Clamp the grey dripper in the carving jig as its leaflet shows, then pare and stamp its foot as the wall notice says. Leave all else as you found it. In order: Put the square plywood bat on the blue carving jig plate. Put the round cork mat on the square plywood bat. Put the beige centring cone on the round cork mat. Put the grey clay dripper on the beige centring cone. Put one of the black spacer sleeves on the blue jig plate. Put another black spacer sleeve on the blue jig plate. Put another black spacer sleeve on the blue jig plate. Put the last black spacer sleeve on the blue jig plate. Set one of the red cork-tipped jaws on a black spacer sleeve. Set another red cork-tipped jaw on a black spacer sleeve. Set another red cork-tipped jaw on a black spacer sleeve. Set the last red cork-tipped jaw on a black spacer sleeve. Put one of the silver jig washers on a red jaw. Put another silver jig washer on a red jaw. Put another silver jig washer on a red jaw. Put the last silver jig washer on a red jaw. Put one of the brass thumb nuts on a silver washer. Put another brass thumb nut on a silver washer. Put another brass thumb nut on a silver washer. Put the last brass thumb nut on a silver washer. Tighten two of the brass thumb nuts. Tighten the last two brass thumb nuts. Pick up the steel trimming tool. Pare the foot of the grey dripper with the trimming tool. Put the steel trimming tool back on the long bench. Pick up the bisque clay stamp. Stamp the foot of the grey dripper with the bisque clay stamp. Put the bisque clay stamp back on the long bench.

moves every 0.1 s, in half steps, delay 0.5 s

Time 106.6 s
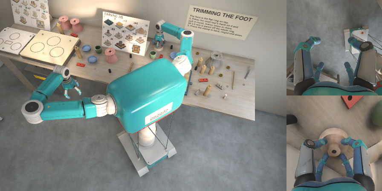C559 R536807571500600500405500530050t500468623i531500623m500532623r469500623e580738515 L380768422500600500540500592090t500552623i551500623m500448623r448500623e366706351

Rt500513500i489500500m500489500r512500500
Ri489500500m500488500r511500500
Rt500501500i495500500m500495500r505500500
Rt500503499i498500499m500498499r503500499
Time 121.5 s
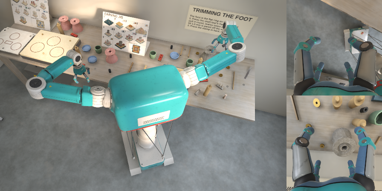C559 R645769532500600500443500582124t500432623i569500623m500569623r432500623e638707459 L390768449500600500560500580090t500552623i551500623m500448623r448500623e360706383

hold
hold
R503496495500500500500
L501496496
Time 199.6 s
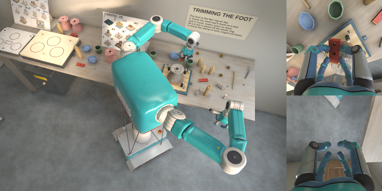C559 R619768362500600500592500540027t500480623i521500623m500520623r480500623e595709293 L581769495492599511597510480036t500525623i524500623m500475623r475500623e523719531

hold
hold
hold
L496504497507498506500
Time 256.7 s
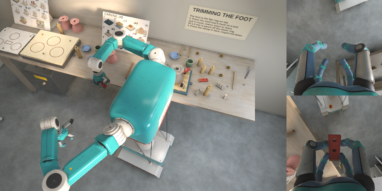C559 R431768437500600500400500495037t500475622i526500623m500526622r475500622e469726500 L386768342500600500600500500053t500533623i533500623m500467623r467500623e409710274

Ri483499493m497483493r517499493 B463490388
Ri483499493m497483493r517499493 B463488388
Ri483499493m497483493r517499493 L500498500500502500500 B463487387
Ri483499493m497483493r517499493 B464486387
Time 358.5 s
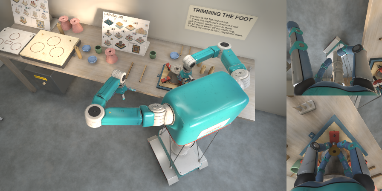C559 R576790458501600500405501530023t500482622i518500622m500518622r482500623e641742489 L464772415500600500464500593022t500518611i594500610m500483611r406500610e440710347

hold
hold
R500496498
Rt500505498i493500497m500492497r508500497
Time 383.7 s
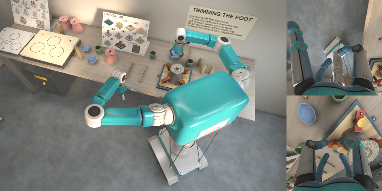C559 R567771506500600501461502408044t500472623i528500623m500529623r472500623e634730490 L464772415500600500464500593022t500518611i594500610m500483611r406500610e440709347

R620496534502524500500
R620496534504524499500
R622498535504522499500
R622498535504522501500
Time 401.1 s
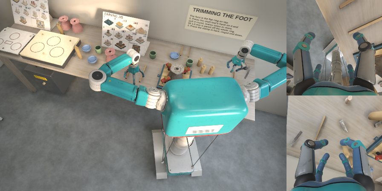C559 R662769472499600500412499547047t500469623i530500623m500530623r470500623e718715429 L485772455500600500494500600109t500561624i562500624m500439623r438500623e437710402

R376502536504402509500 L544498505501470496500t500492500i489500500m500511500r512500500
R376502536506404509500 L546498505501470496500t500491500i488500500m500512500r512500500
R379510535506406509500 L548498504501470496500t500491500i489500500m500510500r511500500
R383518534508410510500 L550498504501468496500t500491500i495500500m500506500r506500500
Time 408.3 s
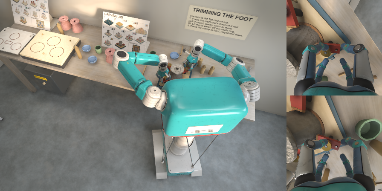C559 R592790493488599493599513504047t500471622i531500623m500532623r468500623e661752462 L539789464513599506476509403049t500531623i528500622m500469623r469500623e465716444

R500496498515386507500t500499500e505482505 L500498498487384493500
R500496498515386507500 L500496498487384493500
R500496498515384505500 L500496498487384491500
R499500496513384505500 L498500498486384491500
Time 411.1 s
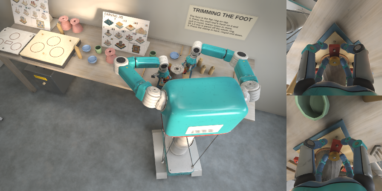C559 R590794493488599493496493400050t500468623i531500623m500532623r468500623e662740465 L540793464512599506405510530049t500531623i531500623m500469623r469500623e464729443

R500496502485616493500m500493499 L499498494514616509500r510500498
R501496504487616493500m500491499 L499498496514616509500r512500497
R504496503487616493500m500489498 L498498498514616509500r511500498e502482502
R504498501485616493500m500489498 L500496500513616507500r504500499
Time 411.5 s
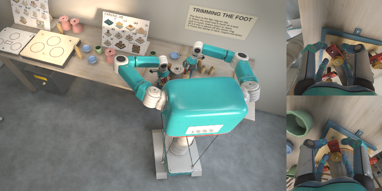C559 R591794492488599493429486431055t500468623i531500623m500537624r468500623e664743465 L540793464513599507451500587049t500531623i531500623m500469623r461500625e464726443

R500498498485614495500m500492498 L500496498513616507500r499500501
R498496498485614495500m500497499 L501498494513616507500r497500501
R500496500487614493500m500502500 L502498490513616509500r497500501e504488503
R500496502487616493500i495500499m500504501 L502498490513618509500t500492498e504484503
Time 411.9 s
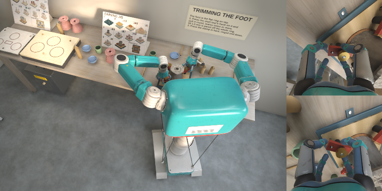C559 R591794492488599494401488509052t500468623i531500623m500534624r468500623e663745464 L540793464512599507534490594049t500531623i531500623m500469623r471500622e465723444

R499496504487616493500m500504501 L497498495514618509500t500490498e505482503
R501498504485616493500i489500498e498514500 L496500497514616509500t500490498
R504498503485616493500i489500498 L500498498513616507500t500493498
R502492500487616495500i491500498 L502496500513616507500t500499500
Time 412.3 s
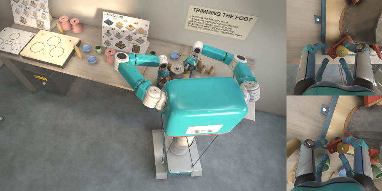C559 R592794492488599493432497573045t500468623i537500624m500527622r468500623e663747464 L540793465513599507588486545057t500539624i531500623m500469623r470500623e465721444

R501496496487616495500i497500499 L503496496513616507500t500503501
R500496498487614495500i502500500 L504496493513616507500
R498496502487616493500i504500501e495510495 L502498492513618509500i491500498e505486503
R497496504487616493500t500507499e496502499 L497498493514616509500i489500497e505484503
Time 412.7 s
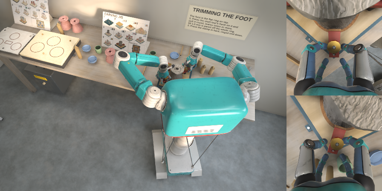C559 R591794493488599493520509597049t500468623i531500623m500531623r468500623e662750463 L539793464512599506588492452046t500528622i532500624m500469623r469500623e466717445

R503494505487610493500t500509498e491518492 L498496498513608507500i488500497
R505480503491570496500t500510498 L498480498507568504500i490500497
R506464501498518500500t500510498 L496462497502518502500i497500500
R508468502506458501500t500509498 L496468497496458499500i501500501
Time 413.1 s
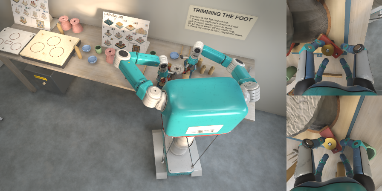C559 R591794492487599493580514558056t500462624i529500622m500531623r468500623e661754461 L540793464513599506533502405049t500531623i539500625m500469623r469500623e466716445

R506482501511410504500t500501500 L497484495489410494500i504500501
R502494500513390507500t500497501 L495496495487390491500i503500501e491502494
R500496498515386507500t500496501 L498496498487386491500
R500496498515386505500 L500496498485384493500
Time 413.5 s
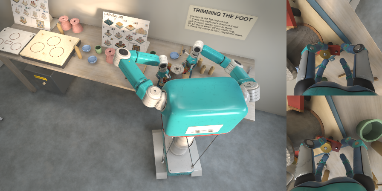C559 R592790492488599493599512500048t500470623i531500623m500531623r468500623e659755461 L539789464512599506473509404049t500531623i528500622m500469623r469500623e467711445

R500496498515384505500t500498500e507476506 L500496498485384493500
R500498498515384507500 L500498498487384493500
R500498498515386507500 L500498500487384491500e500506500
R500500498515386505500 L500498498487384491500
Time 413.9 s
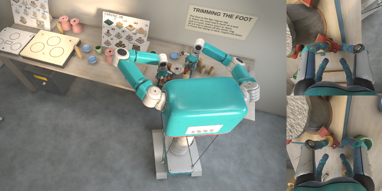C559 R592789493488599493580514559047t500471623i531500623m500531623r468500623e661752462 L538788463512599507534502406049t500531623i531500623m500469623r469500623e465711444

R498496498515386505500 L498498498487384491500
R501498496513386505500 L500500498485386493500e500506500
R502496498513384507500e505490505 L502496500485384493500
R502498498513386507500 L500496498487384493500
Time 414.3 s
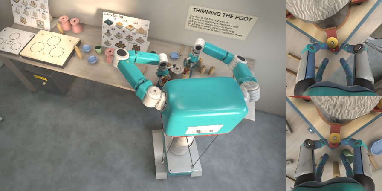C559 R593788493488599494508507599049t500468623i531500623m500531623r468500623e663748463 L539788463512599506593491464049t500531623i531500623m500469623r469500623e465712444

R498492500517386507500 L500494498487384491500
R499502496515386505500 L499500496486384491500
R500498500515384505500 L500498500485384493500
R500498500515386507500 L500498498487386493500
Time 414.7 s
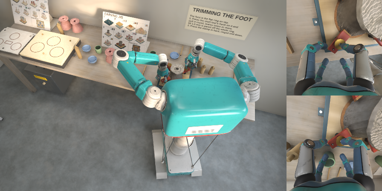C559 R593789493488599493424495564049t500468623i531500623m500531623r468500623e664745465 L539788463512599506582487556049t500531623i531500623m500469623r469500623e465714443

R500496502515386507500 L500496498487386493500e500504500
R498496502515386505500 L500498498487384493500
R495498503515386505500 L500498500487384493500
R492506500515384507500 L504506499486384491500
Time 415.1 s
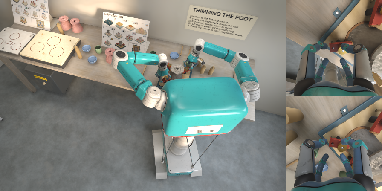C559 R592789493488599494402487485049t500468623i531500623m500531623r468500623e664742465 L539788463513599506510493599049t500531623i531500623m500469623r469500623e464716443

R491512496513392507500 L508512502487392491500e507516506
R491520494509432504500 L510522502493432496500
R493524494504474501500 L508524502498474500500
R497518495 L504518501
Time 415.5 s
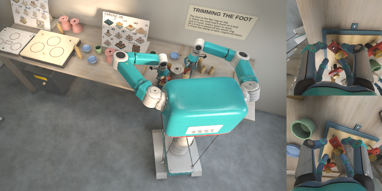C559 R592789494488599494447488416049t500468623i531500623m500531623r468500623e664740465 L539788463512599506432503574049t500531623i531500623m500469623r469500623e464718443

hold
hold
hold
R505498497494548499500 L496496497505548503500
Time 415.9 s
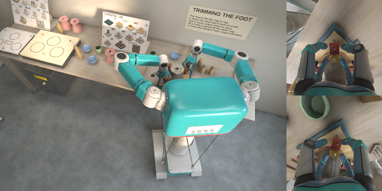C559 R590792493487599494495493400049t500468623i531500623m500531623r468500623e663741466 L540792464512599507405509531049t500531623i531500623m500469623r469500623e465720444

R509496498489594496500e509504498 L495496495511594506500
R509496496485612493500e507504497 L497496495513614507500
R503496495487614493500 L499498494513616507500
R498496498487616493500 L500498492513616509500r507500498
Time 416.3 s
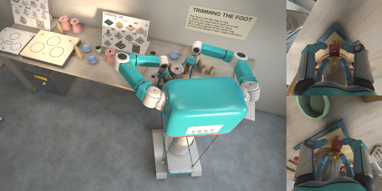C559 R590794493488599493496493400049t500468623i531500623m500531623r468500623e662742465 L540793464512599507405509530049t500531623i531500623m500469623r469500623e466722445

R498494502487616493500m500493499 L499498494513618509500r510500498e505486503
R501496504485616493500m500491498 L499498496513616509500r512500498
R503496505485616493500m500489498 L498498500515616507500r511500498
R504496503487616495500m500489497e500508498 L500498498515616507500r506500499e504486501
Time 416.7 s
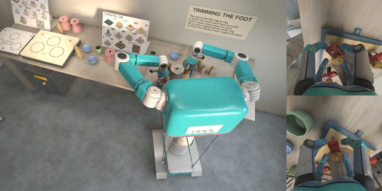C559 R592794492488599493437487423054t500468623i531500623m500536624r468500623e664743465 L540793465512599507442502581049t500531623i531500623m500469623r461500624e465720444

R500496498487616495500m500492498 L500496498515616507500r499500500
R500496498485614493500m500499500 L503496496513616509500r496500501
R498496498485614493500m500503501 L502498492513618509500t500495499
R498496502487616495500i495500499e496510497 L500498492513616509500t500492498e504488501
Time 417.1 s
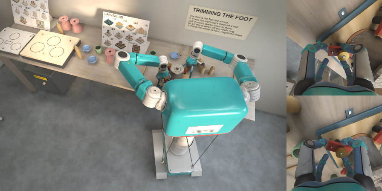C559 R591794492488599493401488498055t500468623i531500623m500536624r468500623e663746464 L540793464512599506523491597049t500531623i531500623m500469623r469500623e466718445

R499496504487616493500i491500499m500503501e493518494 L497498493513616507500t500490498e504484501
R503496505485616493500i490500498 L499498496513616507500t500490498
R502496500485616495500i489500498 L498498498514616509500t500492498
R500498498487616495500i491500498 L500496498514616509500t500499500
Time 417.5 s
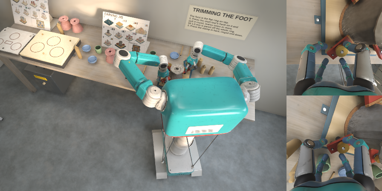C559 R591794492488599493440498580047t500468623i538500624m500528622r468500623e662749463 L540793464512599507593486535056t500538624i531500623m500469623r470500623e467715445

R500496498487614493500i497500499 L503496496513618507500t500503501
R500496498485614493500i502500500 L504498493513618507500e506488501
R498494502487616495500i504500501e491514494 L502498492513618507500i492500498e508484502
R499494506487618493500t500507499 L499498494513616509500i489500498
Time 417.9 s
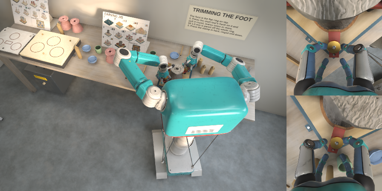C559 R591794492488599493510508599049t500468623i533500623m500531623r468500623e661752462 L540793464512599506592491462047t500529623i531500623m500469623r469500623e468713445

R501492506487610493500t500509499 L498494498513608509500t500501500i488500497
R505480503493570496500t500511498 L498480498509568506500i491500498
R508464502498518500500t500509498 L496462497502518500500
R506468499506456501500t500507498e513468515 L497466495495458497500i501500501
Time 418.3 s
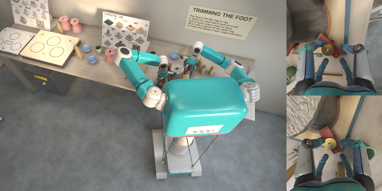C559 R591794491488599493586514549056t500462624i529500622m500531623r468500623e659758460 L540793464513599506522503402049t500531623i539500624m500469623r469500623e469710446

R504484499511410504500t500499500e523456517 L495484495489410494500i504500501e493492493
R504494501513390505500t500496501e522464513 L496494497487388493500e496498497
R502496498515386507500 L498496500487386493500
R498496498515386507500 L500498498487384491500
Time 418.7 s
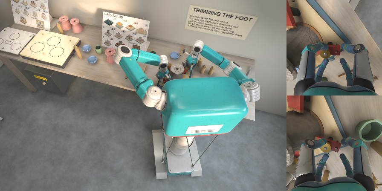C559 R592791493488599494599512499048t500469623i531500623m500531623r468500623e657759459 L539791464512599506472510405049t500531623i528500622m500469623r469500623e469708446

R498498498515386505500 L500498498487384491500e498504500
R500498498515386505500 L500498498485384493500
R502498498513386507500 L500496500485384493500
R500498498513386507500 L500498498487386491500
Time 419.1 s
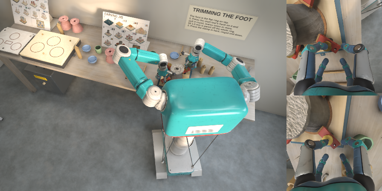C559 R593789493488599493579514559047t500470623i531500623m500531623r468500623e661752462 L539788463512599506535502406050t500532623i531500623m500469623r469500623e467706444

R500496498515384505500 L500498498487386491500e500504500
R498496498515384505500 L498498498487384493500
R500498498515386507500 L500496498485384493500
R500498498515386507500 L500498498486384491500e500508500
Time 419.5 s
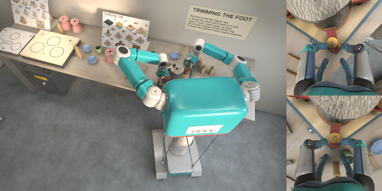C559 R593789493488599493498506600049t500469623i531500623m500531623r468500623e663748463 L539788463512599506596490475050t500532623i531500623m500469623r469500623e467708444

R500496498515386505500 L500496500487384493500
R500496498515386505500 L500496498487384493500e500502500
R500498498515384507500 L500498498487384491500
R500498500515384507500 L500498498487384491500
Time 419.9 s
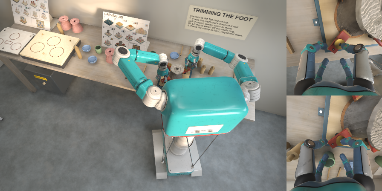C559 R592788493488599494431496572049t500469623i531500623m500531623r468500623e663745464 L539788463512599506587486547050t500532623i531500623m500469623r469500623e466708444

R498496502515386505500 L500496498485384493500e496502499
R498498502515386505500 L498498498485384493500
R497498504515386505500 L500498500485384493500
R494504501515386507500 L504504501487386491500e502510502
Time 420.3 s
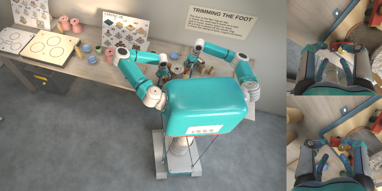C559 R593789493488599494401487496049t500469623i531500623m500531623r468500623e664743465 L539788463512599506521491597050t500532623i531500623m500469623r469500623e466709444

R489512496513392507500 L508514502487392493500
R491522494507432504500 L510522502491432496500
R493522496504474501500 L508524502498474498500
R497516495 L504516499
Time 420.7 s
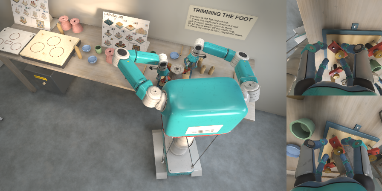C559 R592789494488599494438487422049t500469623i531500623m500531623r468500623e664741465 L538788463512599506440502580050t500532623i531500623m500469623r469500623e465711444

R499504496 L500504498500500500500
hold
L500498498
R500498498500508500500 L500498498502508500500
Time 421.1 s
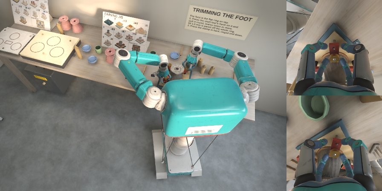C559 R590792493488599493495492400049t500469623i531500623m500531623r468500623e663742466 L540792464512599506405510531050t500532623i531500623m500469623r469500623e466714445

R505498497495548497500 L498498498505548503500
R509496498489590496500 L495496497511590506500
R507496497487610495500 L496496497513610507500e500488498
R503496496487614495500 L501496494513616507500
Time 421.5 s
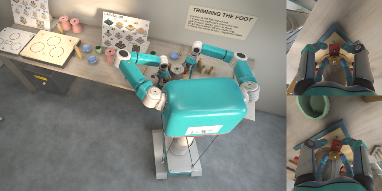C559 R590794493488599493496493400049t500469623i531500623m500531623r468500623e662743466 L540793464512599506405510530050t500532623i531500623m500469623r469500623e467716445

R500496498485614493500 L502498492514618509500r507500498
R500494502485616493500m500492498 L499498494514618509500r510500498e502488500
R499494504487616493500m500490498e498506498 L497498495513616509500r512500498
R504496503487616493500m500489497 L498498498513616509500r511500498
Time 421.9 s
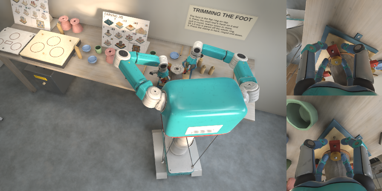C559 R591794492488599493445488417053t500469623i531500623m500535624r468500623e664745465 L540793465512599507434503575050t500532623i531500623m500469623r463500624e467715445

R504496501487616493500m500489498 L502496500515616507500r507500498
R500500498485616495500m500492498 L500500498515616507500r501500500
R498496498485614495500m500496500 L501496496513616507500r497500501
R498494500485614495500m500502501 L502496492513616509500t500495499r496500501e502488500
